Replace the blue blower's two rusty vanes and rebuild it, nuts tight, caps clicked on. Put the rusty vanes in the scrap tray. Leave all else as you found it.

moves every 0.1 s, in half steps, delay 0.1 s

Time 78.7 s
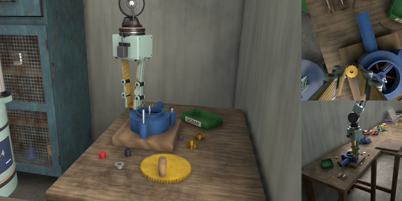C517 R484575487500600500584500445028e415396483

R499498498500418500500
R499498498500418500500
R499498498500420500500
R499498498500420500500
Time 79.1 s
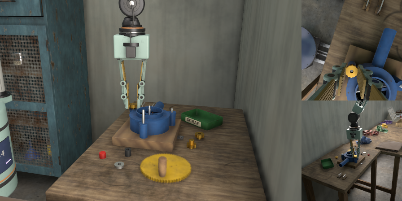C517 R484575487500600500600500504028e415396483

R499498498500418500500
R499498498499418498500
R499498498499420498500
R499498498500422500500
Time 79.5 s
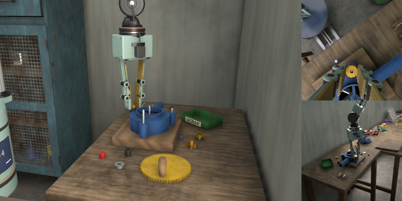C517 R484575487500600500579500561028e415395483

R501498497500430500500
R501498497500450500500
R499498498500476500500
hold
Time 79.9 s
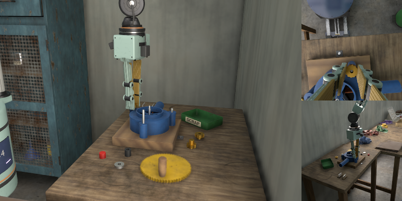C517 R484575487500600500540500592028e415396483

hold
R499498498500500500510
R501498497500500500508
hold
hold
